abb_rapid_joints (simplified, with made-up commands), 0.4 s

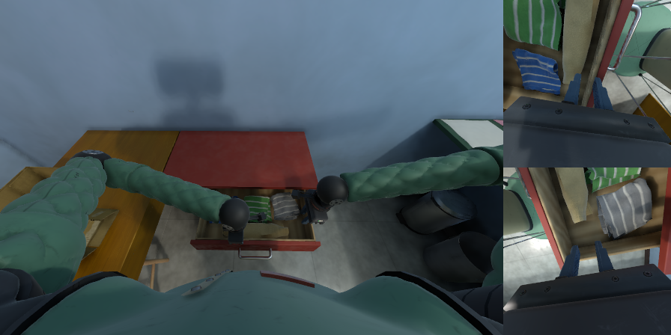R joints 85 62 -125 145 55 -61 0, 390 -209 792, 0 16 -99, 100 -1 -1, 29. L joints 61 35 -106 143 47 -93 20, 336 50 770, 5 2 -100, -100 1 -5, 24. Torso joints 682. Base. Head 0 52. Camera 136 -2 1434, 62 0 -79, 0 -100 0
T_ROB_R: MoveAbsJ [85.3,61.7,-124.9,144.6,55.2,-61.4,0.4], v10, fine, tool0;
T_ROB_R: g_MoveTo 29.1;
T_ROB_L: MoveAbsJ [61.2,35.1,-105.9,142.9,47.2,-92.6,20.2], v10, fine, tool0;
T_ROB_L: g_MoveTo 23.6;
Set_torso [682.1];
Set_base [0.0,0.0,0.0];
Set_head [-0.1,51.6];

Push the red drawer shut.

T_ROB_L: MoveAbsJ [60.2,33.4,-106.1,143.3,45.9,-93.7,22.0], v40, fine, tool0;
Set_head [0.1,51.5];
